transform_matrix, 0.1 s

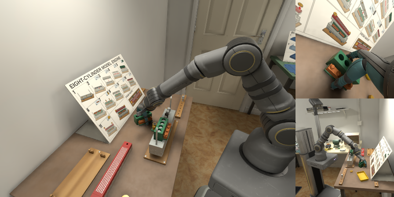R 562 101 13, -1 -2 -100, 94 -34 -1, 77, tips 12 -5 105, 20 84 106, 6 86 106. Base. Camera 151 532 521, 55 -63 -54, -76 -65 -1
matrix: 0.337 0.942 -0.014 0.562 0.941 -0.337 -0.024 0.101 -0.028 -0.005 -1.000 0.013; gripper: 0.077; thumb: 0.012 -0.005 0.105; index: 0.020 0.084 0.106; middle: 0.006 0.086 0.106
base: 0.000 0.000 0.000

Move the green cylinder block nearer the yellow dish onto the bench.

matrix: 0.327 0.945 -0.021 0.562 0.944 -0.328 -0.022 0.101 -0.028 -0.012 -1.000 0.044; gripper: 0.075; thumb: 0.012 -0.004 0.105; middle: 0.006 0.084 0.107
